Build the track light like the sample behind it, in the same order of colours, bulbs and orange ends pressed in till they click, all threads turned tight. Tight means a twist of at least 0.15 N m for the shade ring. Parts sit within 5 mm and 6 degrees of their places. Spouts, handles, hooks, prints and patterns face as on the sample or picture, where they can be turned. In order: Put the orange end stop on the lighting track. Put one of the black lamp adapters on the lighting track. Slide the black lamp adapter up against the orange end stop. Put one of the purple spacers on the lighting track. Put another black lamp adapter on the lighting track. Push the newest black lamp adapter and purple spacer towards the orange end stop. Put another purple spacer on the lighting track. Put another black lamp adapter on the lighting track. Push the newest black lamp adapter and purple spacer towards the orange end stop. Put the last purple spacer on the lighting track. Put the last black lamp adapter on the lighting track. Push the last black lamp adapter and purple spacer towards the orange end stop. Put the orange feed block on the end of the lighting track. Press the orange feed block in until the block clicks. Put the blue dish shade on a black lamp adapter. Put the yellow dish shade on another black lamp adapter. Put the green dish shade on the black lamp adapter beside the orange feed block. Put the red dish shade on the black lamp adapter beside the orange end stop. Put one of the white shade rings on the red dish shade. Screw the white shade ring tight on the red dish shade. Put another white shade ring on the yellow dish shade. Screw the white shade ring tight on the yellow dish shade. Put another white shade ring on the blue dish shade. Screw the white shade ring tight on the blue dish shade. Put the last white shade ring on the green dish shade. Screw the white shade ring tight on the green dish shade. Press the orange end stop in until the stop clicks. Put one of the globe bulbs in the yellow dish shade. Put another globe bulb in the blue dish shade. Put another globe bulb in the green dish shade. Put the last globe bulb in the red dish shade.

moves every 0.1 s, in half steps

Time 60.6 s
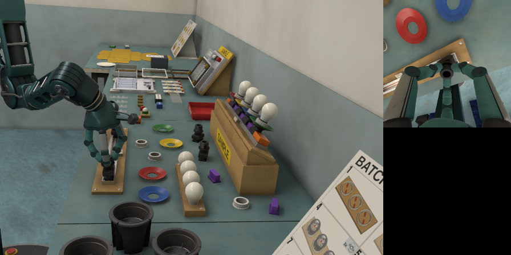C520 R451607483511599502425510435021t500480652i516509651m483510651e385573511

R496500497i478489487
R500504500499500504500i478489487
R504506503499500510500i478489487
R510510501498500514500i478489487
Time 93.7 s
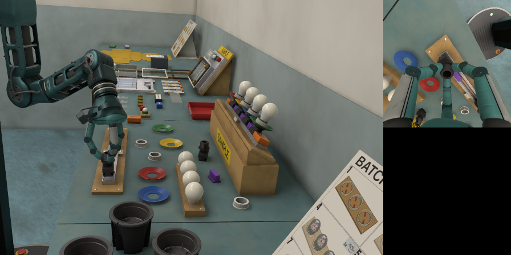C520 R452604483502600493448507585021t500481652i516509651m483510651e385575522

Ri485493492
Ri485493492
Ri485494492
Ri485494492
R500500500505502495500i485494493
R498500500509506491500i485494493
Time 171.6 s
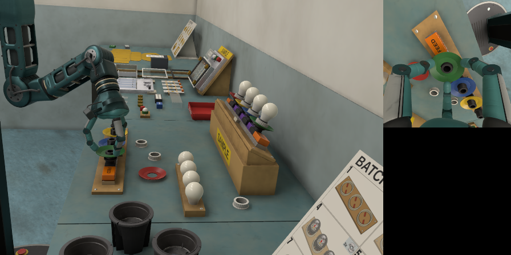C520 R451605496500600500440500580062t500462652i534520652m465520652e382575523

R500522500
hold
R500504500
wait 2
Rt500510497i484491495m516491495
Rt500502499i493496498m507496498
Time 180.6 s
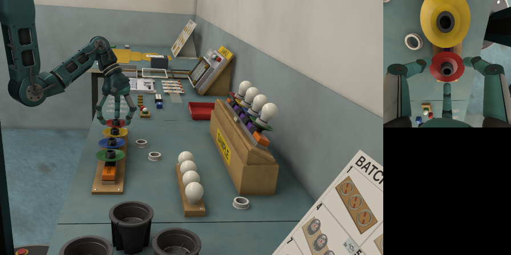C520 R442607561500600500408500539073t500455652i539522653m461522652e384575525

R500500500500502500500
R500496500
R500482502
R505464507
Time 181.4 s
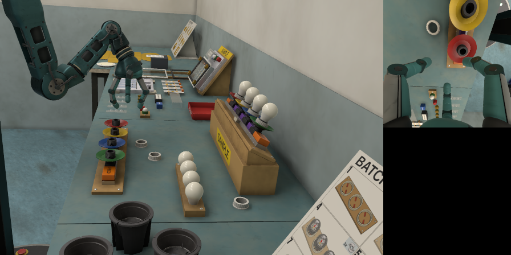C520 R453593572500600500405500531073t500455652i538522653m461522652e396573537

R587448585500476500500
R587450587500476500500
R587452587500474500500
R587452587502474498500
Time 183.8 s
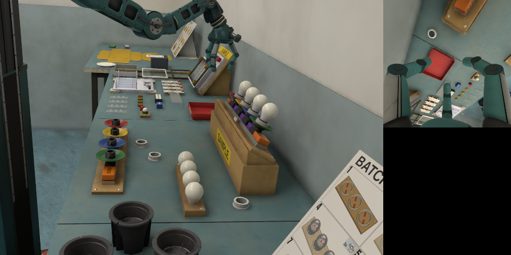C520 R533566619500600500401500487072t500455652i538522653m461522652e465527574

B557500499
B548500499
B536500500
B522500500
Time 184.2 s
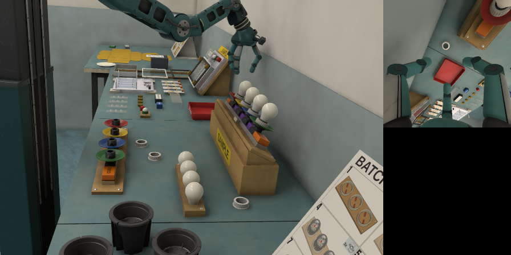C520 R553566618499600500401499487072t500455652i538522653m461522652e487527573

hold
hold
hold
hold
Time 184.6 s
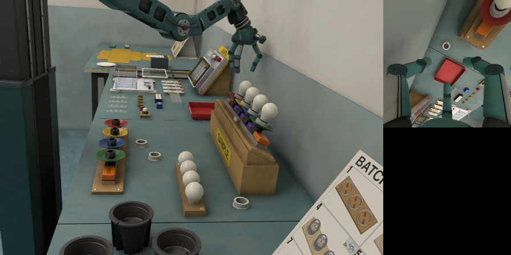C520 R552565618500600500401500487072t500455652i538522653m461522652e488527573

hold
hold
hold
hold
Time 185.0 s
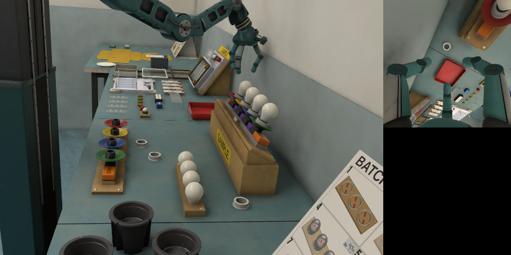C520 R553566618500600500401500487072t500455652i538522653m461522652e488527573

hold
R500504500
R502518500e500518500
R502534498e500536500
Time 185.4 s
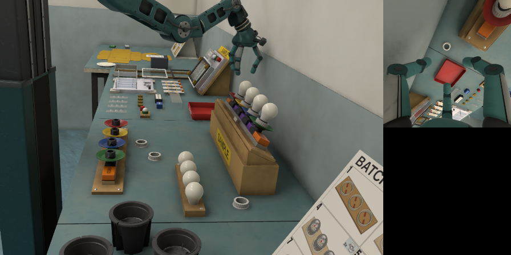C520 R553568618500600500401500487072t500455652i538522653m461522652e488528573

R500546500e500546500
R500554500e498548500
R498554500e498548500
R498546500e500544500
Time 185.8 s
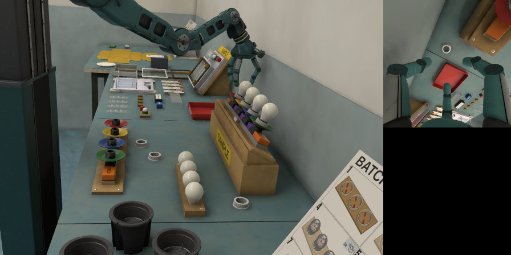C520 R553579618500600500401500487072t500455652i538522653m461522652e488538573

R500542500e500542500
R500540500e500542500
R500542500e500542500
R500540500e500540500
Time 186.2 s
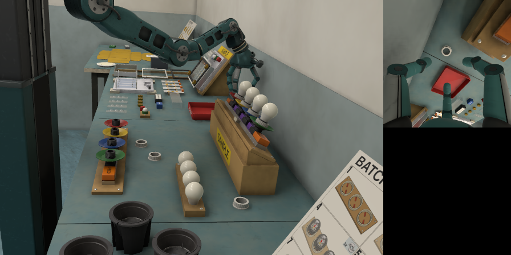C520 R553588618500600500401500487072t500455652i538522653m461522652e488547573

R500538500e500540500
R500530498e502538500
R500516498e502524502
Re502508500
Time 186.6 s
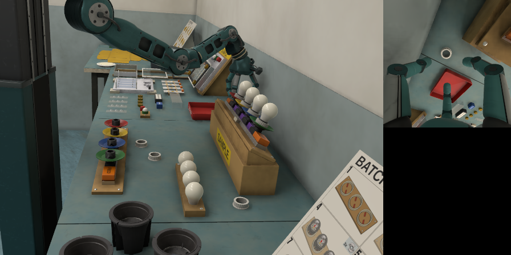C520 R553594618500600500401500487072t500455652i538522653m461522652e488555573

hold
hold
hold
R509516507t500501500i499499500m501499500
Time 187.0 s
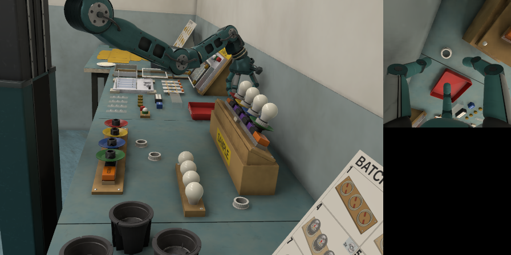C520 R553594618500600500401500487072t500455652i538522653m461522652e488555573

R518534515t500505500i496497500m504498500
R522556517
R518574515t500504500i496497500m504498500
R502578500t500500501i499499500m501499500
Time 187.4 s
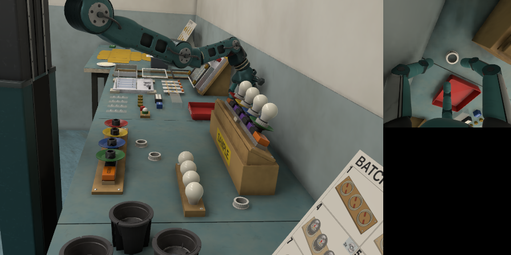C520 R556606621499600499401499487063t500460652i534520653m465520652e490549574

R484570488t500506499i492495498m508495498
R482552483t500514496i482490494m518490494
R487528490t500523493i473484489m527485489
R495510495t500497501i504503502m496502502
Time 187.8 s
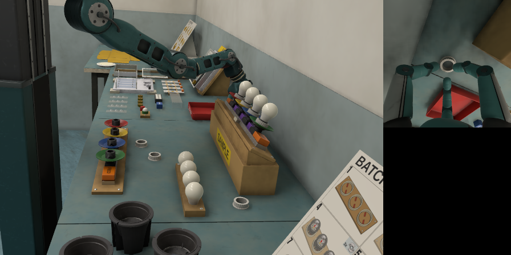C520 R553616618500600500401500487023t500476648i515509646m484509646e487558572

hold
hold
hold
R500500500
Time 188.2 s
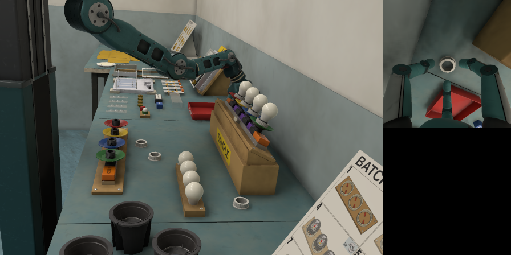C520 R553616618500600500401500487057t500462652i532518653m468518653e487558572

hold
hold
R500512498
R500526498
R498530498
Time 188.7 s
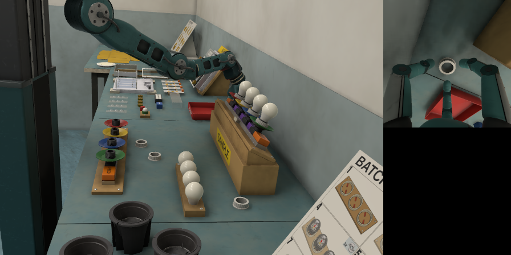C520 R553618618500600500401500487058t500462652i532518653m468518653e487558572

R500524500500498498500
R500516500
hold
hold
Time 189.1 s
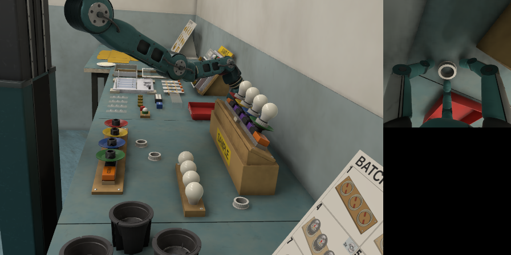C520 R553622618501600500401501486058t500462652i532518653m468518653e487559571

Rt500502500i497498500m503498500
Rt500508500i492495500m508496500
Rt500512500i489494500m511494500
Rt500512500i489494500m511494500
Rt500512500i490494500m510494500
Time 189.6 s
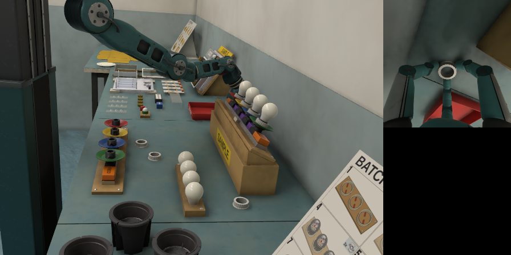C520 R553622618501600500401501486037t500473652i523513653m477513653e487559571

Rt500502500i499499499m501500499
Rt500502498i494497497m505497497
Rt500505497i490494495m510495495
R500500500t500506497
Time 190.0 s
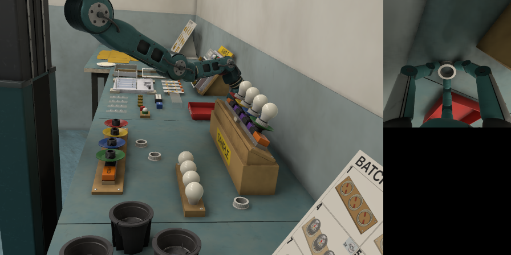C520 R553622618501600500401500486035t500474652i522513653m478513652e487559571

R500494500
R500488500
Ri491495496
hold
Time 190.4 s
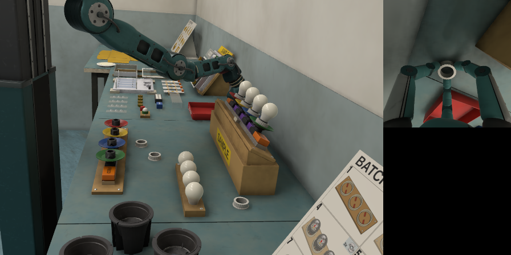C520 R553620618501600500401501486034t500474652i522513653m478513652e487559571

hold
R500496500
R500490500e500494500
R500480500e500482500
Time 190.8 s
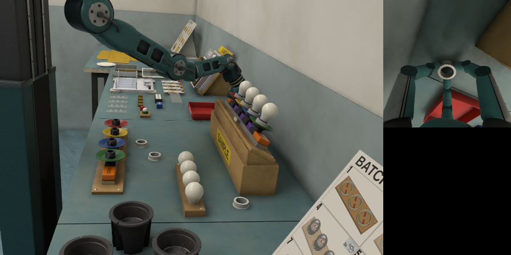C520 R553620618501600500401501486034t500474652i522513653m478513652e487559571

R500470498e500470500
R500462498e500460500
R498454498e500456500
R498446500e500454500
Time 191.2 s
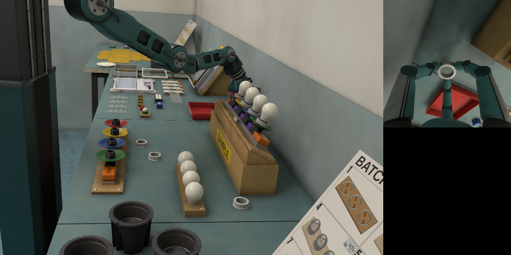C520 R553611618501600500401501486034t500474652i522513653m478513652e487551571

R500446500e500454500
R500450500e502454500
R500454500e502454500
R500452500e500454500
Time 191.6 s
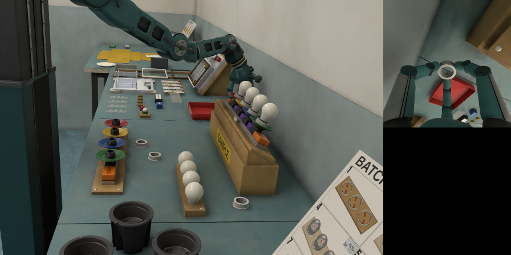C520 R553600618501600500401500486034t500474652i522513653m478513652e487541571

R500454500e500454500
R500454500e500454500
R500454500e500454500
R500454500e500456500
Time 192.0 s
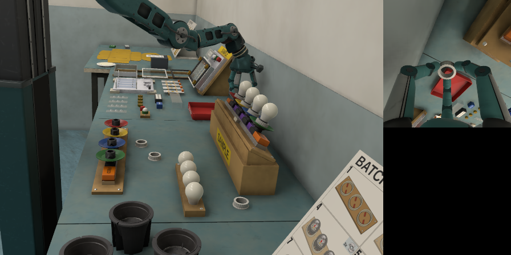C520 R553590618501600500401501486034t500474652i522513653m478513652e487531571

R500458500e500456500
R500460500e500456500
R500458500e500456500
R500456500e500456500
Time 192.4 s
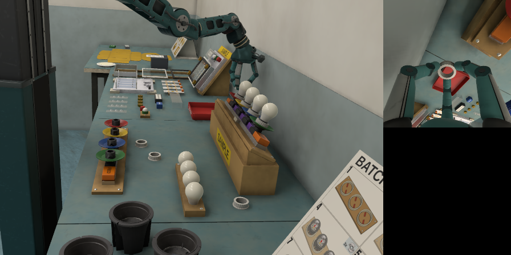C520 R553581618501600500401501486034t500474652i522513653m478513652e487522571

R500454500e500456500
R500458500e500458500
R500460500e500460500
R500460498e500460500
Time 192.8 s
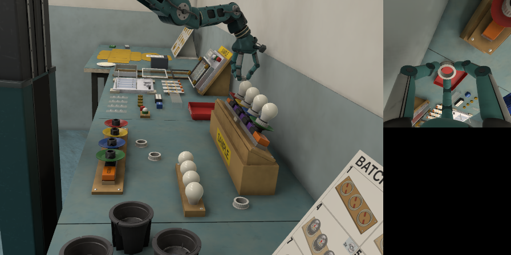C520 R553572618501600500401501486034t500474652i522513653m478513652e487513571

R500458498e500458500
R500458500e500456500
R500464500e500456500
R500472500e500460500
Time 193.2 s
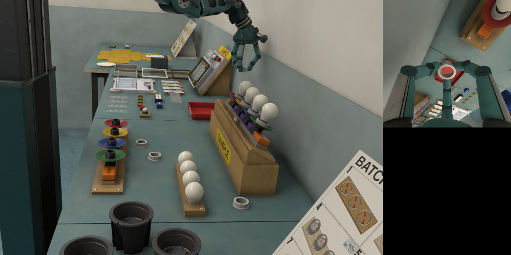C520 R553564618501600500401501486034t500474652i522513653m478513652e487504571

R498482500e500474500
hold
R500498500
hold
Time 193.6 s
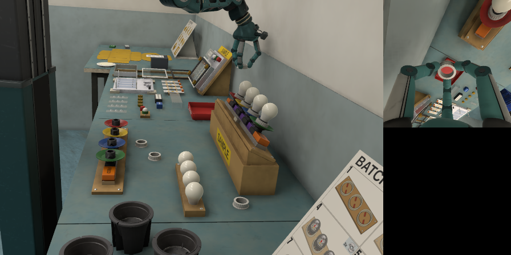C520 R553562618501600500401501486034t500474652i522513653m478513652e487501571

hold
hold
B499500500
B493500500
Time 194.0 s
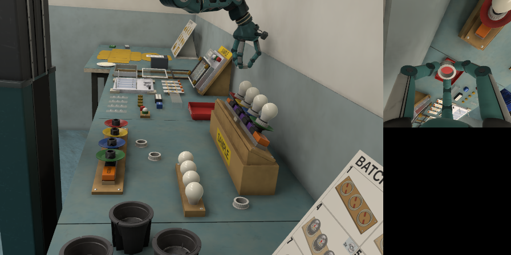C520 R553562618501600500401500486034t500474652i522513653m478513652e487501571

B481500500
B467500500
B455500500
B446500500
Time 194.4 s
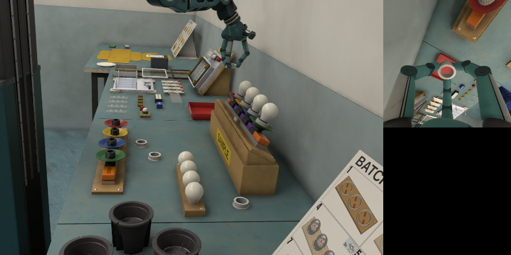C520 R539562618500600500401500486034t500474652i522513653m478513652e474500572

B439500500
B436500500
B437500500
B441500500
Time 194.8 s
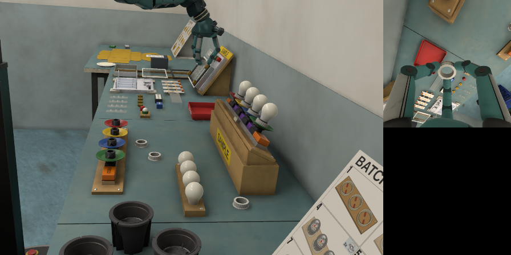C520 R511561620501600500401501486034t500474652i522513653m478513652e448501573

B448500500
B457500500
B469500500
B482500500
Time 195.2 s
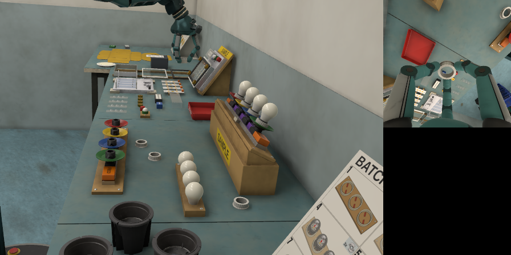C520 R493561620501600500401501486034t500474652i522513653m478513652e429501574

hold
hold
hold
hold
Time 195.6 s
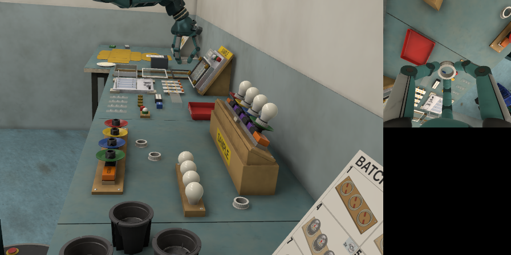C520 R495562620500600500401500486034t500474652i522513653m478513652e427501574

hold
hold
hold
hold
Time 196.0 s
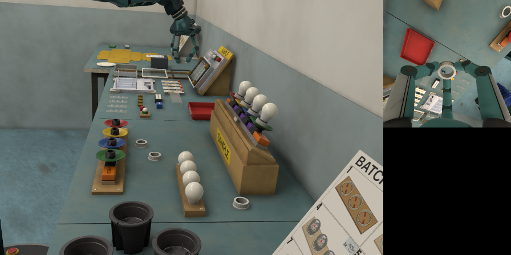C520 R494561620501600500401501486034t500474652i522513653m478513652e428501574

hold
R490510486t500506498m508494497
R472518468
R449532444m508494497
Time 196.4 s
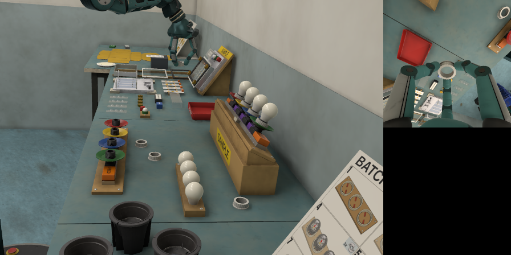C520 R491564616501600500401501486034t500474652i522513653m478513653e425507571

R438540427m508494497
R426550411m508494497
R422554404m508494497
R420556404m508494497
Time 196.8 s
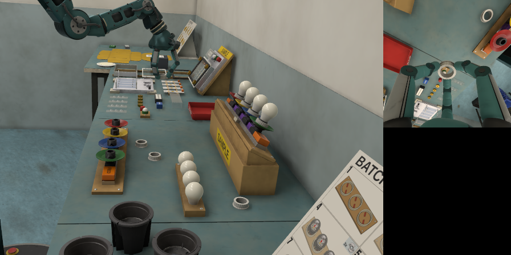C520 R474575598501600500401501486034t500474652i522513653m478513653e409529556

R418556406i492495497m508494496
R418556406m508494496
R419556404500502502500m508494496
R420558404m508494497
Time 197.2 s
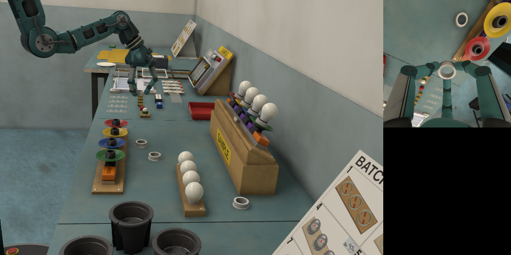C520 R456587578501600500401501487034t500474652i522513653m478513652e390541538

R422560408m508494497
R434562422m508494497
R448560438m508494497
R469544463m508494497
